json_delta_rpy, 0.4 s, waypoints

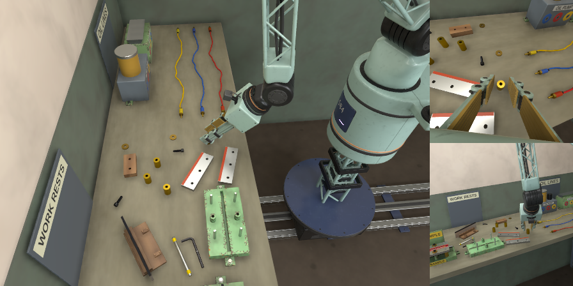R 664 75 51, 55 -25 -80, -41 -91 0, 40. Base. Camera 718 784 849, -7 -64 -77, -100 10 0

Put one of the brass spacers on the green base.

{"arm": {"position": {"x": 1.7, "y": -0.6, "z": -7.8}, "rotation": {"roll": 0.0, "pitch": -0.1, "yaw": 0.1}}}
